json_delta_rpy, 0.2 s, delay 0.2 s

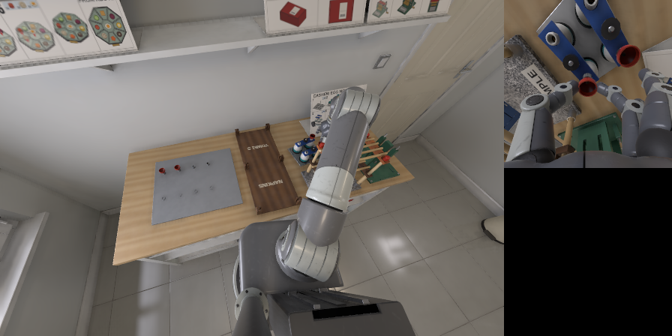R 671 -337 130, 1 -1 -100, 93 -36 2, 28, tips 0 -27 176, 30 94 176, 0 24 178, -30 101 174. Base. Head -5 57. Camera 10 151 923, 54 -4 -84, -8 -100 0

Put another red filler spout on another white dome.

{"arm": {"position": {"x": -0.2, "y": 0.1, "z": -3.4}, "grip": 0.08}}
